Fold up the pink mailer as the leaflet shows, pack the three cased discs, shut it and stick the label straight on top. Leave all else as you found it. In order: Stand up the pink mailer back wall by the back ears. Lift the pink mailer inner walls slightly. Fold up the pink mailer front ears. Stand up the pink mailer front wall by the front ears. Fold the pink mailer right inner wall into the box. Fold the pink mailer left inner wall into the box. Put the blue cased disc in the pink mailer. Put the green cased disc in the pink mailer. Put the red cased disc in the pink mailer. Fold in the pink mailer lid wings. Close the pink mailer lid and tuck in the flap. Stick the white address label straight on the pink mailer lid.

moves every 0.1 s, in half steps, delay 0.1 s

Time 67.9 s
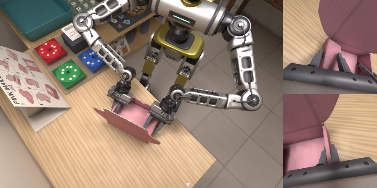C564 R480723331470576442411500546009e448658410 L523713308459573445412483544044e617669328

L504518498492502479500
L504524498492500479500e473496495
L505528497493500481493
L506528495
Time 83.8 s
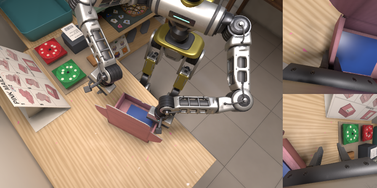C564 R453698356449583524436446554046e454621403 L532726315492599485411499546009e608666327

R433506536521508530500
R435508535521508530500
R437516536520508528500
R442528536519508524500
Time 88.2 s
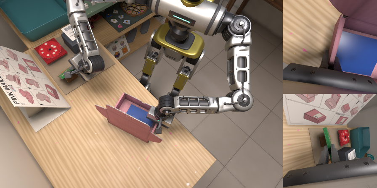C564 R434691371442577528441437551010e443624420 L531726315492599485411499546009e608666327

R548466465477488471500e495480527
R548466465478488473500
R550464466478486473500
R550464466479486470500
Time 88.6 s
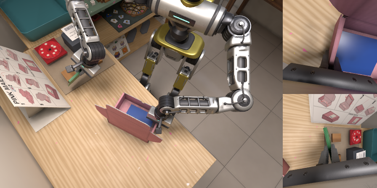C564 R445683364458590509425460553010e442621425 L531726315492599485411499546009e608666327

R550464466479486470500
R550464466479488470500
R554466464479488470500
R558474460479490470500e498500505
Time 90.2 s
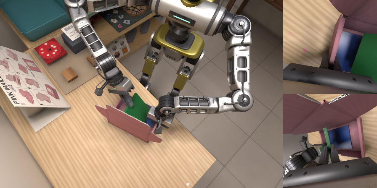C564 R502694327546575453432564535010e442643416 L531726315492599485411499546009e608666327

R519554488495500489510e505536493
R502544499503500505503
R488544508511500522500
R478546511515500530507
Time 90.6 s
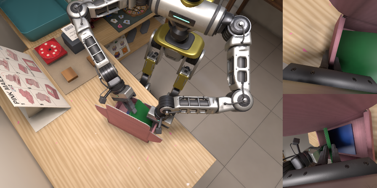C564 R503704326545576453431562536014e444646413 L532726315492599485411500546009e608666327

R478552511518500531520
R485562510518500531500
R489560505515500530518
R493552504514500529500
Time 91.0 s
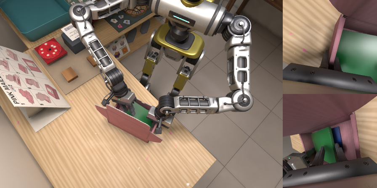C564 R500718328524590464418538542052e448645406 L532726315492599485411499546010e608666327

R492534506513500527500e528486462
R488482512509500518500
R488432521
R488406526
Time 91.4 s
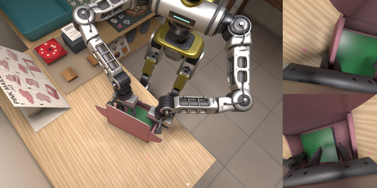C564 R498714331514594469415527544052e450639403 L531726315492599485411500546009e608666327

R483410529501500502497
R454442543511504513497e482454536
R423476561520508522500e483460538
R405492569523510529500e482470540
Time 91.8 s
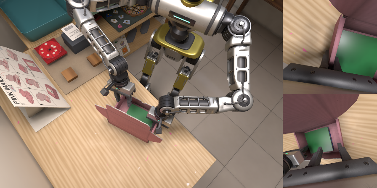C564 R488701340505597475414517548049e446630411 L531726315492599485411499546009e608666327

R401492571524510530500e484474539
R404492572524510530500e486478538
R404492572524510530496e488482535
R402492573524510530500e490482534
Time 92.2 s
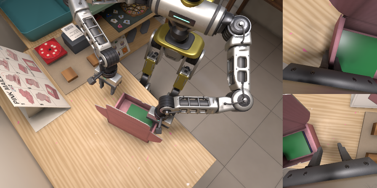C564 R468699355482598492417490555045e442626420 L531726315492599485411499546009e608666327

R401492571524510530500e490484534
R401494571523510529500e490492534
R403498570523510529500e490496534
R403502570523510529500
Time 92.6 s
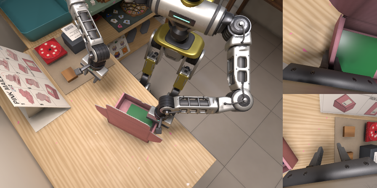C564 R444698372460591512428461557045e440623427 L531726315492599485411499546009e608666327

R403504570522508527500e486518536
R403506570520508528500e486522538
R406506571520508528500
R406506571520510528500
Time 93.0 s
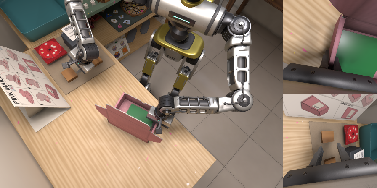C564 R426699385446580526439442554045e437627435 L531726315492599485411499546009e608666327

R407506569520510526500e490526534
R412514566520508526500e491532527
R421526561518506522500e493538521
R441548552513506518500e495544512
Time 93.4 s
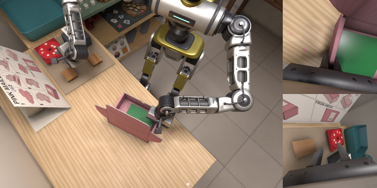C564 R408702399435564540454425547045e436633441 L531726315492599485411499546009e608666327

R461562539509504513500e496546502
R481544521e498534496
R494516505501500502500
hold
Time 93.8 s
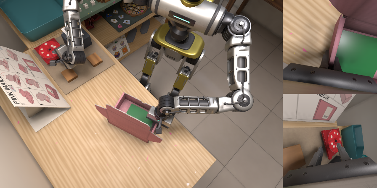C564 R402710405432559544460420545045e435640441 L531726315492599485411499546009e608666327

hold
hold
hold
R489526514500500500495
R476550528e501530515
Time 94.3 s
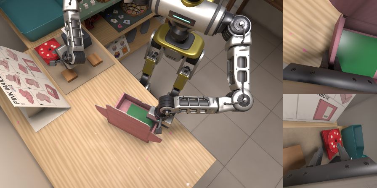C564 R401714407432559544460420545040e435641442 L532726315492599485411499546009e608666327

R471550532502498499494e499528521
R474534529e500520518
R481518521500500500495
R488510512
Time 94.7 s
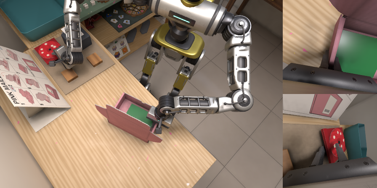C564 R396720412432559544460420544031e435645445 L532726315492599485411499546009e608666327

R494506505500500500493
hold
R500502500500500500493
hold
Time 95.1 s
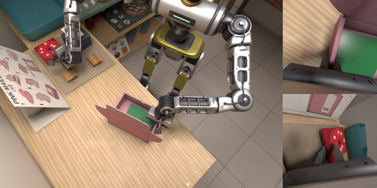C564 R395721412432558545460419544023e435646445 L532726315492599485411499546009e608666327

hold
hold
R502498499496500497493
R500488500496500497504
R501482502
